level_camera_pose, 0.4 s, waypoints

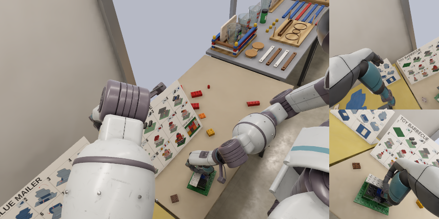R 27 995 517, -6 100 3, -87 -7 50, 0, tips 24 49 130, 28 65 132, 9 56 79. L -194 546 408, -1 100 0, 77 0 -64, 119, tips 22 14 152, 30 -130 154, 6 -130 154. Base. Camera 1052, -9 74 67, 99 12 0
R507749379494600503413493550000t500500500i500500500m500500500 L451637352499600500577500436119t500500500i500500500m500500500 B500500500

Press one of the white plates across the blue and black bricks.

R508745380494600503411493545006t501488503i498514503m500497510
